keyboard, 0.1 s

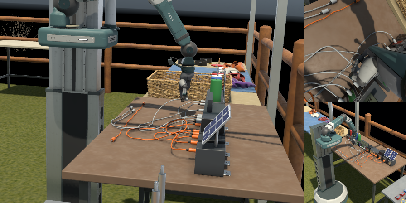R 162 410 1972, 1 80 -60, 2 60 80, 1, tips 18 35 106, 19 57 107, 7 46 62. Base. Camera 498, 1 21 98, 100 -4 0

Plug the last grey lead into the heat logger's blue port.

> d3 f9 x1
